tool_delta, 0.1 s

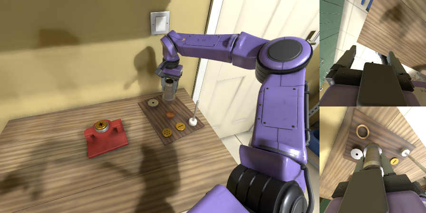R 46 412 546, 0 100 0, 91 0 -41, 45. L -542 325 15, 0 100 0, 82 0 57, 94. Base. Head -35 44. Camera 542, 0 70 72, 100 0 0

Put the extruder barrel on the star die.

R435459465500500475490 L500499500500500500500 B500500500
